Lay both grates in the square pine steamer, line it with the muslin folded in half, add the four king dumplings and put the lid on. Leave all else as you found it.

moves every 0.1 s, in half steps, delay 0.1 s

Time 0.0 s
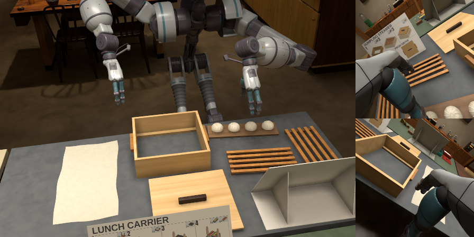C535 R419730651500600500520500402119t521486652i530630654m506630655e375609761 L570728616500600499480501598119t522514652i530370654m506370654e652717705

hold
R500494500e493502504 L500494500e491510499
R500480500e483502512 L500478500e478524496
R500464500e476496516 L498462501e467522496
R498450501e476488518 L500448500e463512495
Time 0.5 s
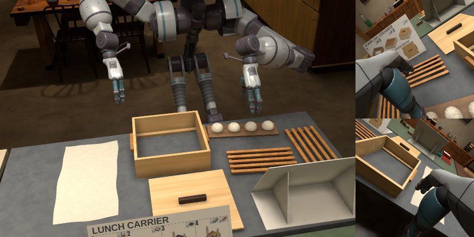C535 R419727651500600500520500402119t521486652i530630654m506630655e373609762 L570725616500600499480501598119t522514652i530370654m506370654e650720705

R498442501498500501500e479482521 L500442500497500499500e460502494
R500448500e481482514 L500450500e468494498
R502458499e481484506 L500460500e473488500
R502462499e480486504 L500462500e471490501
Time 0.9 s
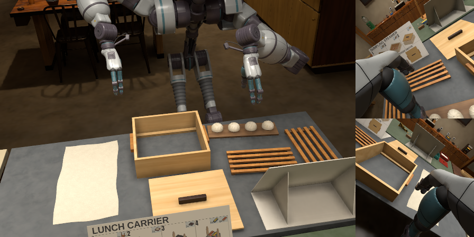C535 R419716651500600499520499402119t521486652i530630654m506630655e369606767 L570713616500600498480502598119t522514652i530370654m506370654e642720704

R499466498e478490503 L500468500502500499500e467496502
R500478500502500499500e473496496 L498480501e467502508
R500494500e479504494 L500498500e471514507
R500502500 Le482516504
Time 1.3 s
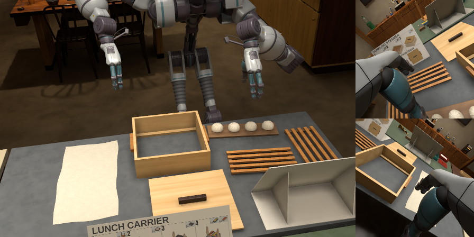C535 R419710651500600499520499402119t521486652i530630654m506630655e364604767 L570707616500600499480501598119t522514652i530370654m506370654e636719705

hold
L500496500500500500500
L500498500
E502502
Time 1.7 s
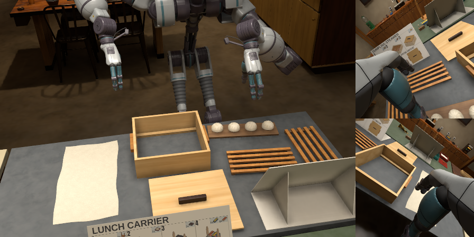C535 R419710651500600500520500402119t521486652i530630654m506630655e363604766 L570708616500600499480501598119t522514652i530370654m506370654e633722705

E514514
E529529
E536536
R500500500 E527527
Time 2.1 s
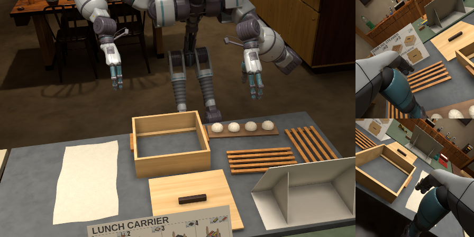C535 R419710651500600500520500402119t521486652i530630654m506630655e363604767 L570708616500600499480501598119t522514652i530370654m506370654e633722705

hold
hold
hold
hold
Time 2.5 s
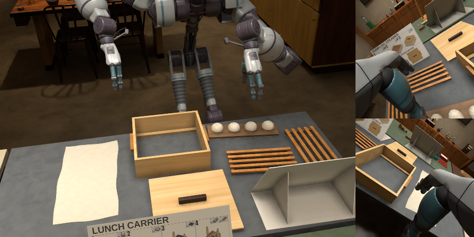C535 R419710651500600500520500402119t521486652i530630654m506630655e363604767 L570708616500600499480501598119t522514652i530370654m506370654e633721705

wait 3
B501497500
B504492500
B507486500
B509480500
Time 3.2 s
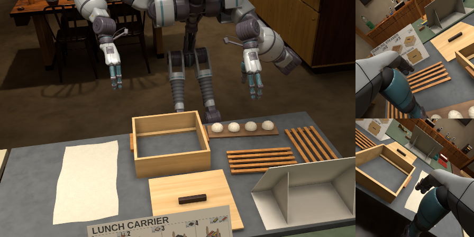C535 R417710650500600499520499402119t521486652i530630654m506630655e362604766 L569707615500600499480501598119t522514652i530370654m506370654e632721704

B511475500
B512471500
L498500500 B514469500
B515466500
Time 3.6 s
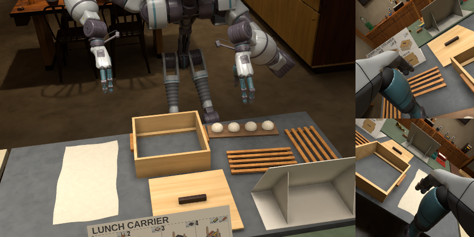C535 R407710643500600500520500402119t521486652i530630654m506630655e353604759 L558708608500600499480501598119t522514652i530370654m506370654e623721698

B516464500
B517464500
B517464500
B516465500
